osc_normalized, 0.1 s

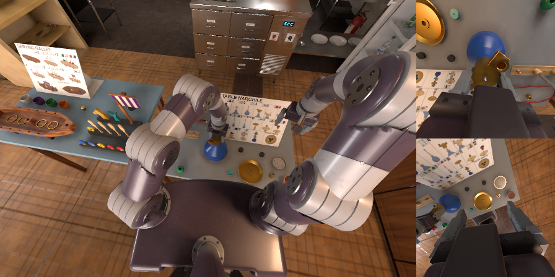R 378 -318 396, 13 -5 -99, -36 -93 0, 94. L 433 -30 186, 0 0 -100, 30 95 0, 56. Base. Camera 7 1 932, 49 2 -87, 4 -100 0

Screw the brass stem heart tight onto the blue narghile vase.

[0.000, 0.000, 0.000, 0.000, 0.000, 0.000, -1.00, 0.000, 0.000, -0.008, 0.000, 0.000, 0.000, -0.61, 0.000, 0.000, 0.000]
